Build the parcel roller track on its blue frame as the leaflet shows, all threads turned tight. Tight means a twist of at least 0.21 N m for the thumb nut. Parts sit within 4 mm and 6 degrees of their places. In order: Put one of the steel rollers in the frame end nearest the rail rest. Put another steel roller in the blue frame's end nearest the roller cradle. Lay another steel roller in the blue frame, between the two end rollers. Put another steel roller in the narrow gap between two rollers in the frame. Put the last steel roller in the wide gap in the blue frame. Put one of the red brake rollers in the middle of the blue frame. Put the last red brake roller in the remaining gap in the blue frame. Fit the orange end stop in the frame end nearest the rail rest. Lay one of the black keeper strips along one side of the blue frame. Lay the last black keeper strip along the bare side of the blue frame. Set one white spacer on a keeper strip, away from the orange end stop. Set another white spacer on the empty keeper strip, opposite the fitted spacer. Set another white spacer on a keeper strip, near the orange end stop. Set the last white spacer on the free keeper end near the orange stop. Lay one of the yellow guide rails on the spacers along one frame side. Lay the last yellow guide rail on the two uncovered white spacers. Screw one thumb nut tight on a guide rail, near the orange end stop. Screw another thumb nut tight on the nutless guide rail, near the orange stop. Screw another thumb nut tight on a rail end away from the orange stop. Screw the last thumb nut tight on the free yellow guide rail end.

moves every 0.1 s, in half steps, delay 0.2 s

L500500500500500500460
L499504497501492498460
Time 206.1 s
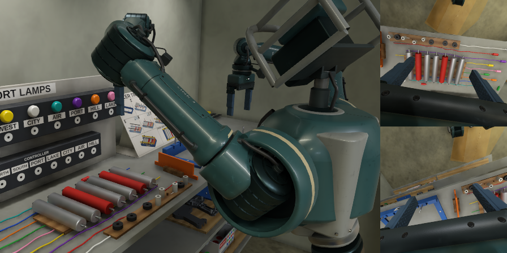C516 R547566530499600500441500419110e620527533 L470555467500600500441500419110e476513394

L497512490501482498460
L495520483500466494460
L493526478501454492460
L490534475502444490465
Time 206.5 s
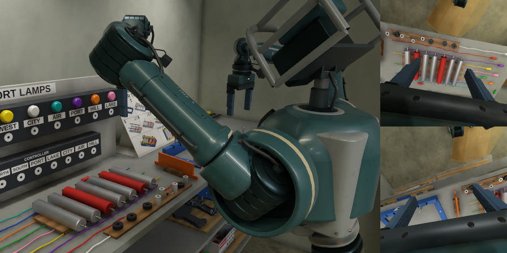C516 R547566530499600500441500419110e620527533 L470556466501600500448500414084e475513393

L491538471502438490500e489502460
L490538469502432490500e492500457
L490536469502432490500e493504455
L489538471502434490500e492506457
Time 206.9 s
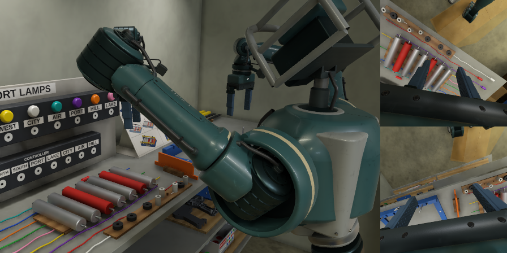C516 R546566530499600500441500419110e620527533 L468564461508600503489504401048e472515386

L489538473502434488500e492506457
L489538471502432488500e495506456
L489538471502432490500
L489538473502434490500e491518454
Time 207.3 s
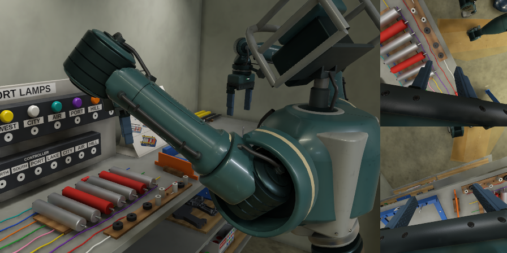C516 R547566530499600500441500419110e620527533 L466572454513599510539504408045e470516376

L487538472503434491500e486528450
L485540471505432493500e484536443
L485538471508432496500e491532443
L484538473509434499500e495532443
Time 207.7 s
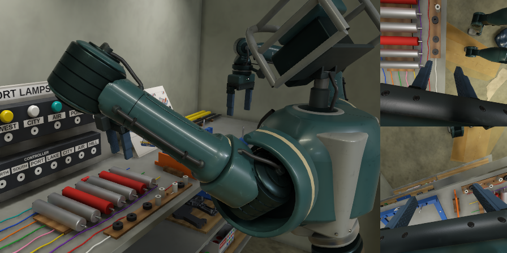C516 R547566530499600500441500419110e620527533 L463580448513597518579502438045e469519366

L483538470510434502500e495538443
L481540470510432502500e496542447
L481538470510432502500e498540453
L483538470510432502500e498544459
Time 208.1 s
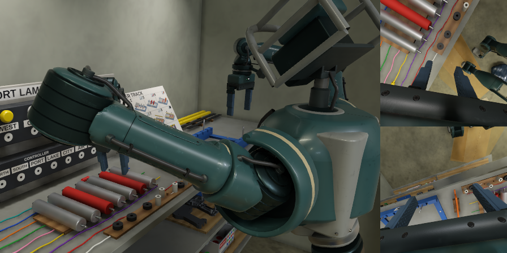C516 R547566530499600500441500419110e620527533 L459589442501596529599504483045e467527353

L483538470510432502500e500540464
L482538468510432502500e501538468
L480538467510432502500e499536472
L482536468510436502500
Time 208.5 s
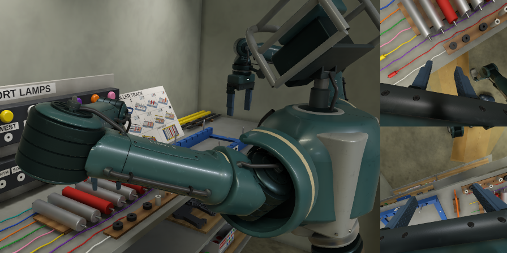C516 R547566530499600500441500419110e620527533 L456597436484593533594504533045e467536344

L485532471508442501500
L488526474506452500500e499522491
L490520481506464500500e498522495
L493512489504478501500e498514495
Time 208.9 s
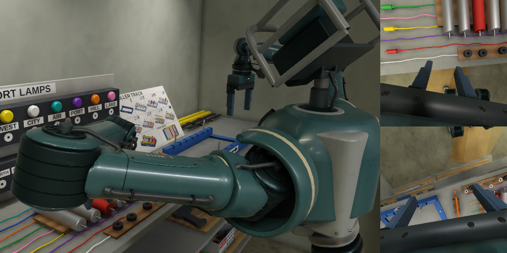C516 R547566530499600500441500419110e620527533 L452604429469591529570501571045e467542339

hold
L501502498
hold
hold
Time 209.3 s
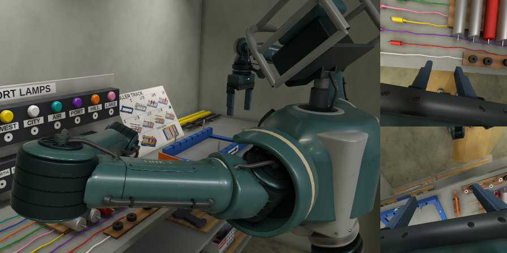C516 R547566530499600500441500419110e620527533 L451606427465590527560500580045e466545338

B504498501
B513494504
B526489508
B538483511
B547479514
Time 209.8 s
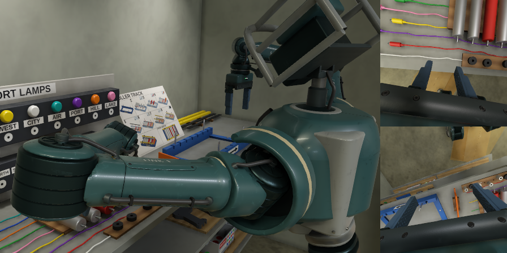C516 R544566533499600501441500419110e619527536 L449606429465590526560500580045e466545340

B554476516
B557475517
B556476517
B552478516
